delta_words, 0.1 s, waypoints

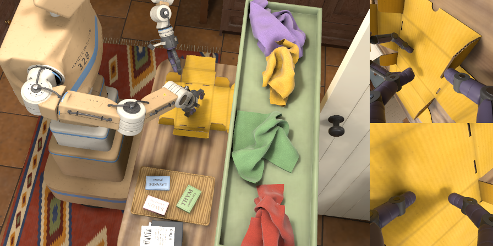R 67 1615 970, 28 87 40, 50 -49 71, 43, tips 0 -29 145, 0 30 147. L -15 1558 1096, 28 71 -65, -28 70 65, 39, tips 0 25 145, 0 -30 147. Base. Camera 1646, 1 88 48, 100 -1 0

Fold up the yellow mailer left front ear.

R left 2 down 10 tipaway 0 open 18t500482503i500500500 L left 10 down 10 near 40 tipaway 0 open 6t500506501i500500500 B500500500
